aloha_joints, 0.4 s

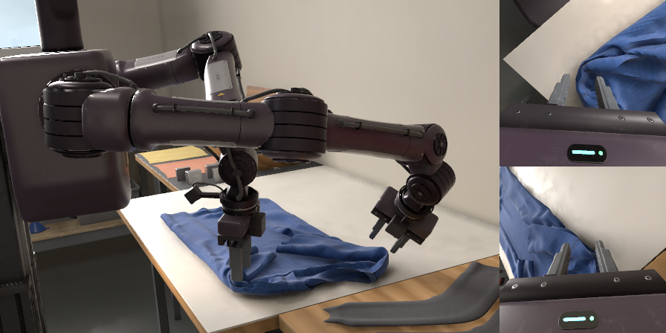R joints 84 21 -103 46 -55 46 -97, 629 -75 877, -7 68 -73, 66 -52 -55, 39. L joints 102 -14 -109 95 -76 13 164, 320 -91 881, -2 15 -99, 55 83 11, 40. Torso joints 710. Base. Camera 93 -1078 1307, 25 94 -22, 96 -27 -8
[1.785, -0.236, -1.894, 1.663, -1.318, 0.232, 2.860, 0.36, 1.463, 0.371, -1.799, 0.805, -0.961, 0.795, -1.700, 0.36, 0.710, 0.000, 0.000, 0.000]

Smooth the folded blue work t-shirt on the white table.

[1.854, -0.209, -1.875, 1.715, -1.293, 0.272, 2.846, 0.36, 1.510, 0.411, -1.797, 0.877, -0.989, 0.768, -1.713, 0.36, 0.710, 0.000, 0.000, 0.001]
